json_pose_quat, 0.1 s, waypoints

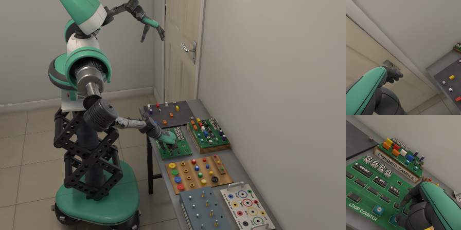R 355 -315 31, 4 7 -100, 100 2 4, 8, tips 15 32 124, 15 65 125, 6 43 74, -10 40 66, -21 39 60. L 397 203 390, 0 0 -100, -100 0 0, 96, tips 15 12 123, 21 -106 124, 4 -106 125, -13 -107 122, -28 -104 102. Base. Camera 30 -1479 1119, 23 77 -59, 96 -27 2
{"right": {"position": [0.355, -0.315, 0.031], "rotation": [0.011, -0.700, -0.713, -0.040], "gripper": 0.008, "thumb": [0.015, 0.032, 0.124], "index": [0.015, 0.065, 0.125], "middle": [0.006, 0.043, 0.074], "ring": [-0.010, 0.040, 0.066], "little": [-0.021, 0.039, 0.060]}, "left": {"position": [0.397, 0.203, 0.390], "rotation": [0.000, 0.707, -0.707, 0.001], "gripper": 0.096, "thumb": [0.015, 0.012, 0.123], "index": [0.021, -0.106, 0.124], "middle": [0.004, -0.106, 0.125], "ring": [-0.013, -0.107, 0.122], "little": [-0.028, -0.104, 0.102]}, "base": [0.000, 0.000, 0.000]}

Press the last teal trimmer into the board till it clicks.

{"right": {"position": [0.361, -0.311, 0.036], "rotation": [0.010, -0.701, -0.712, -0.040], "gripper": 0.016, "thumb": [0.016, 0.023, 0.126], "index": [0.015, 0.065, 0.126], "middle": [0.006, 0.043, 0.073], "little": [-0.022, 0.040, 0.059]}, "left": {"position": [0.400, 0.201, 0.390], "rotation": [0.000, 0.707, -0.707, -0.001]}}
